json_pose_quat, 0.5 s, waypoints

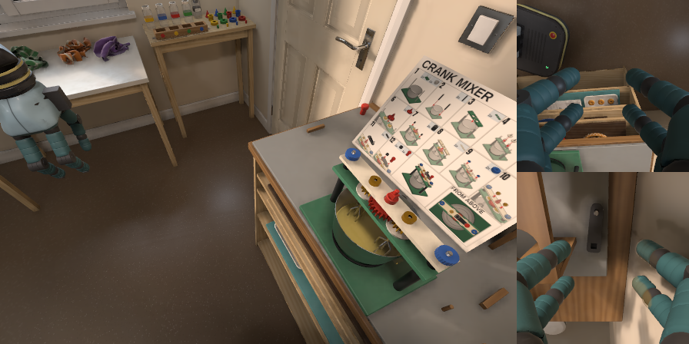R 295 -730 1035, 0 0 -100, 43 -90 0, 54, tips 19 -34 131, 19 36 131, -19 36 131, -19 -35 131. L 419 322 1125, 0 0 -100, 94 34 0, 38, tips 19 27 131, 19 -27 131, -19 -27 131, -19 27 131. Base. Head 0 50. Camera 129 -1 1431, 64 0 -77, 0 -100 0
{"right": {"position": [0.295, -0.730, 1.035], "rotation": [0.000, -0.975, -0.223, 0.001], "gripper": 0.054, "thumb": [0.019, -0.034, 0.131], "index": [0.019, 0.036, 0.131], "middle": [-0.019, 0.036, 0.131], "ring": [-0.019, -0.035, 0.131]}, "left": {"position": [0.419, 0.322, 1.125], "rotation": [0.001, 0.574, 0.819, -0.001], "gripper": 0.038, "thumb": [0.019, 0.027, 0.131], "index": [0.019, -0.027, 0.131], "middle": [-0.019, -0.027, 0.131], "ring": [-0.019, 0.027, 0.131]}, "base": [0.000, 0.000, 0.000], "head": [0.002, 0.873]}

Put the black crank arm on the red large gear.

{"right": {"position": [0.296, -0.730, 1.016], "rotation": [0.002, -0.975, -0.223, -0.001], "gripper": 0.023, "thumb": [0.019, -0.021, 0.130], "index": [0.019, 0.021, 0.130], "middle": [-0.019, 0.021, 0.130], "ring": [-0.019, -0.020, 0.130]}, "left": {"gripper": 0.037}}
